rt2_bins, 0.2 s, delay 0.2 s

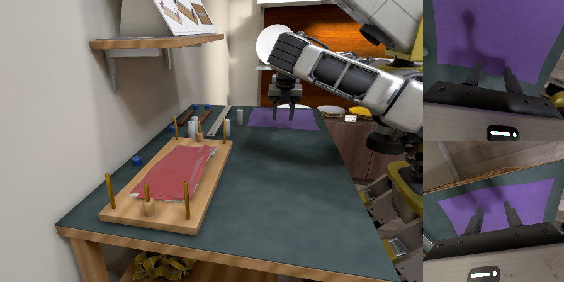R 297 -423 36, 1 0 -100, -100 0 -1, 46. L 302 -223 37, 0 -21 -98, -100 -1 0, 46. Base. Camera 335 738 342, 23 -89 -39, -97 -23 -3

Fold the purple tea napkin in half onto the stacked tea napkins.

0 128 127 123 128 128 128 148 128 127 123 128 128 126 148 128 128 128
